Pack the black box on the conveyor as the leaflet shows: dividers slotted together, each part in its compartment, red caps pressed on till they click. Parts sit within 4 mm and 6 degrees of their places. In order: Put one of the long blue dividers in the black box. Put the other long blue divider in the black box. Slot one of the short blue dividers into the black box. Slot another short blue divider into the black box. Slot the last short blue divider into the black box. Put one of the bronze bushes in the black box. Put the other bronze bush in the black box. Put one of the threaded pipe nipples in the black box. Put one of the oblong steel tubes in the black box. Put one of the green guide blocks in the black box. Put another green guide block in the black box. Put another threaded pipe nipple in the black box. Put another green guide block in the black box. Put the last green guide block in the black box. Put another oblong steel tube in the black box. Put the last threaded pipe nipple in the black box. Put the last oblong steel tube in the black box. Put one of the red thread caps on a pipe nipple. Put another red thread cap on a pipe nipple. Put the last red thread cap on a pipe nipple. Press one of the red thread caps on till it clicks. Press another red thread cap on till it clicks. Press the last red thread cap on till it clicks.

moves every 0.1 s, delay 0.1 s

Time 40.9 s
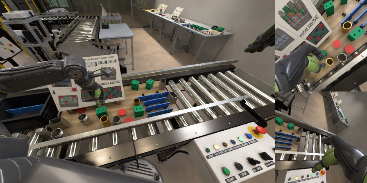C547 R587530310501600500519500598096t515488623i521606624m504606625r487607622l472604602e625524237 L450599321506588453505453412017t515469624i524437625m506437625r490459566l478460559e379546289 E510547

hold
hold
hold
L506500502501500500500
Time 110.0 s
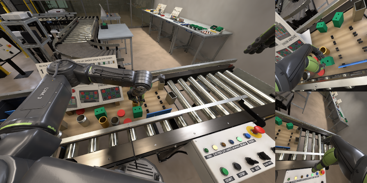C547 R587531310500600500519500598096t515488623i521606624m504606625r487607622l472604602e624524237 L503610330511597479542476412017t515469624i523437625m506437625r490460566l479461559e430553324 E510547

L550507495503510501500
L548507495503510501500
L544510496503509500500
L536513496502507500500
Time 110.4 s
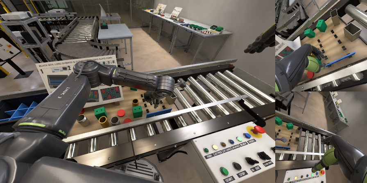C547 R587531310500600500519500598096t515488623i521606624m504606625r487607622l472604602e624524238 L525613328507598481529479407017t515469624i523437625m506437625r490460566l479461559e451554324 E510547

L522513497501505500500
L510512498
L502506500
L499501499501500499500
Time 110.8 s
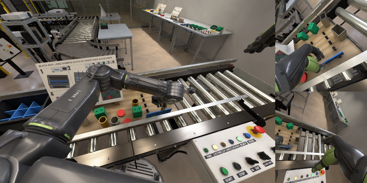C547 R587531310500600500519500598096t515488623i521606624m504606625r487607622l472604602e623524238 L533619327505598481524480405017t515469624i523437625m506437625r490460566l479461559e461557323 E510547

hold
hold
L499506500499500500500e501499500
L499513500499500501500e503504499
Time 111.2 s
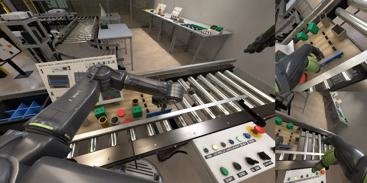C547 R587531310500600500519500598096t515488623i521606624m504606625r487607622l472604602e624524238 L534619327506598482523481405017t515469624i523437625m506437625r490460566l479461559e461558323 E510547

L498520500499500501500e504511498
L498523500499500500500
L498520500
L499510499
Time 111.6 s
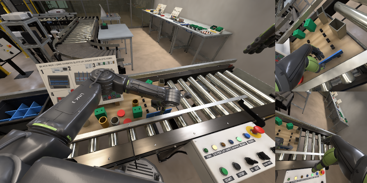C547 R587532310500600500519500598096t515488623i521606624m504606625r487607622l472604602e624524238 L533629327505598480524479405017t515469624i523437625m506437625r490460566l479461559e462562322 E510547

L499503499500500500500
hold
hold
Lt500495500i500504500m500505500
hold
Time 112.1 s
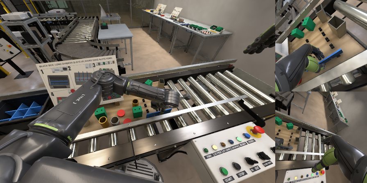C547 R587532310500600500519500598096t515488623i521606624m504606625r487607622l472604602e624524238 L533631327505598480524479405017t515469624i523437625m506437625r490460566l479461559e462564322 E510547

Lt500495500m500505500
Lt500495500i500504500m500505500
Lt500495500i500504500m500505500
Lt500495500i500504500m500505500
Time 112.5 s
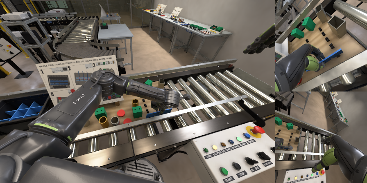C547 R587532310500600500519500598096t515488623i521606624m504606625r487607622l472604602e624524238 L533631327505598480524479405007t515464625i523442625m506443625r490460566l479461559e462564322 E510547

Lt500500499i500504500m500500499
Lt500500499i500505500
Lt500494499i500501500m500503499
Lt501489498i499501499m500505499r500500498l500499499
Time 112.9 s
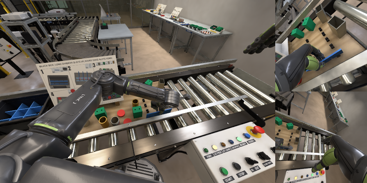C547 R587532310500600500519500598096t515488623i521606624m504606625r487607622l472604602e624524238 L533631327505598480524479405004t515464625i524445626m506444625r490460566l479461559e462564322 E510547

Lt501484496i499503498m500507498r500500497l500500497
Lt501485495i499505498l501500497
Lt501487495m500507496r500500497l501500497
Lr500500497l501499497
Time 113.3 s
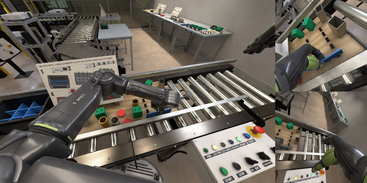C547 R587532310500600500519500598096t515488623i521606624m504606625r487607622l472604602e624524238 L533631327505598480524479405001t515461625i524445625m506445626r490460563l479461557e462564322 E510547

hold
Lm499507497r500500497l500500498
Lr500499497l500500498
hold
